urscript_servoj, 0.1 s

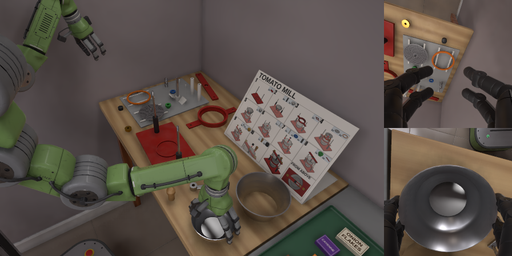R joints 37 -11 45 64 138 121 12, 402 -438 50, 0 0 -100, 0 100 0, 126, tips 18 -73 147, 18 72 147, -18 72 146, -18 -73 146. L joints 16 -13 73 72 121 153 12, 522 301 302, 31 0 -95, 0 100 0, 44, tips 18 30 147, 18 -30 146, -18 -30 146, -18 30 146. Torso joints 843. Base. Camera 36 -700 794, 55 52 -65, 69 -73 0
servoj([0.6436, -0.1919, 0.7916, 1.1107, 2.4160, 2.1127, 0.2037]) # right
rq_move(0) # right
set_thumb([0.018, -0.073, 0.147]) # right
set_index([0.018, 0.072, 0.147]) # right
set_middle([-0.018, 0.072, 0.146]) # right
set_ring([-0.018, -0.073, 0.146]) # right
servoj([0.2820, -0.2209, 1.2757, 1.2547, 2.1163, 2.6739, 0.2157]) # left
rq_move(167) # left
set_thumb([0.018, 0.030, 0.147]) # left
set_index([0.018, -0.030, 0.146]) # left
set_middle([-0.018, -0.030, 0.146]) # left
set_ring([-0.018, 0.030, 0.146]) # left
set_torso([0.843])
set_base([0.000, 0.000, 0.0000])

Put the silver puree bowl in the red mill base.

rq_move(6) # right
set_thumb([0.018, -0.069, 0.147]) # right
set_index([0.018, 0.073, 0.147]) # right
set_middle([-0.018, 0.073, 0.146]) # right
set_ring([-0.018, -0.073, 0.147]) # right
set_thumb([0.018, 0.029, 0.147]) # left
